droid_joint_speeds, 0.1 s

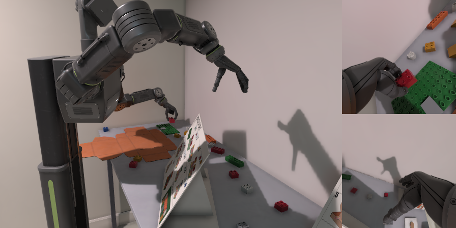R joints 129 34 -114 101 -93 67 -113, 557 -110 408, 0 0 -100, 100 0 0, 81, tips 13 -10 103, 18 89 104, 3 90 105, -11 90 102, -24 88 86. L joints -18 45 45 75 64 -63 -32, 333 662 68, 1 -2 -100, -97 -24 -1, 27, tips 13 -18 104, 19 -58 105, 5 -58 105, -8 -35 47, -18 -35 43. Torso joints 758. Base. Camera 389 -998 570, -3 96 -27, 100 3 0

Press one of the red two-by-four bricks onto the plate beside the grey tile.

[0.00, 0.00, 0.00, -0.01, 0.00, 0.00, 0.00, 0.00, 0.000, 0.000, 0.000, 0.000, 0.000, 0.000, 0.000, 0.000, 0.000, 0.000, 0.000, 0.000, 0.000, 0.000, 0.000, -0.11, -0.04, 0.17, 0.04, -0.13, 0.01, 0.16, 0.85, 0.000, 0.000, 0.000, 0.000, 0.000, 0.000, 0.000, 0.000, 0.000, 0.000, 0.000, 0.000, 0.000, 0.000, 0.000, 0.000, 0.000, 0.000, 0.00]
